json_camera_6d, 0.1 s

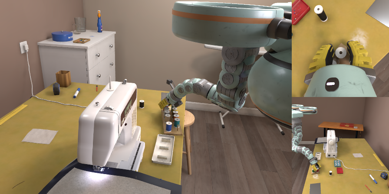R 108 40 1349, -47 47 75, 74 -25 62, 35. Camera 639, 3 -91 -41
{"arm": {"position": [0.108, 0.040, 1.349], "rotation": [-0.482, -0.846, 0.229, 0.740, -0.253, 0.623], "gripper": 0.035}}

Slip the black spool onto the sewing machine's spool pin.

{"arm": {"position": [0.109, 0.035, 1.346], "rotation": [-0.482, -0.846, 0.229, 0.740, -0.253, 0.623], "gripper": 0.034}}
